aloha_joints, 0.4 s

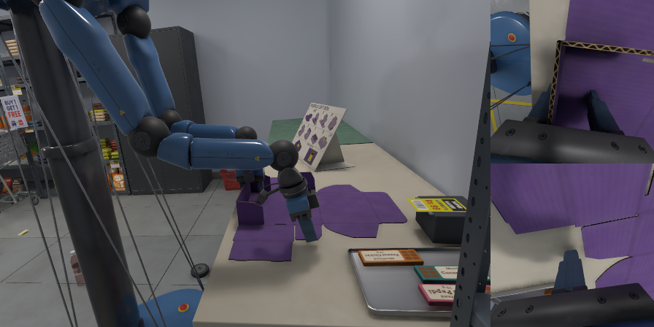R joints 2 16 67 -2 -69 8, 585 -241 827, 26 -5 -96, 17 99 0, 0. L joints -24 7 79 -1 -85 -75, 444 56 814, 3 0 -100, 99 -16 3, 50. Torso joints 786. Base. Camera 460 -880 1222, -4 96 -28, 100 1 -9
[-0.417, 0.118, 1.385, -0.009, -1.479, -1.316, 0.53, 0.035, 0.287, 1.172, -0.040, -1.197, 0.146, 0.00, 0.786, 0.000, 0.000, 0.000]

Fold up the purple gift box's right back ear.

[-0.412, 0.142, 1.321, -0.004, -1.466, -1.323, 0.53, 0.025, 0.316, 1.086, -0.044, -1.143, 0.159, 0.00, 0.785, 0.000, 0.000, 0.000]
